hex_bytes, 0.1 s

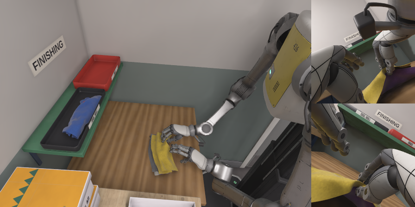R 85 819 612, -67 74 -7, -75 -66 6, 2, tips 17 41 134, 24 59 136, 7 60 135, -11 55 132. L 153 816 524, -77 54 35, 52 84 -15, 99, tips 9 7 134, 25 -109 135, 7 -109 135, -12 -109 131. Base. Camera 885, 3 66 75, 100 -4 0

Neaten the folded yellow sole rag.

80A80F7F180C7FB7EFFFF80080080080080080080080080080080080081F80380C8117E77F20B8800800800800800800800800800800800800800800800
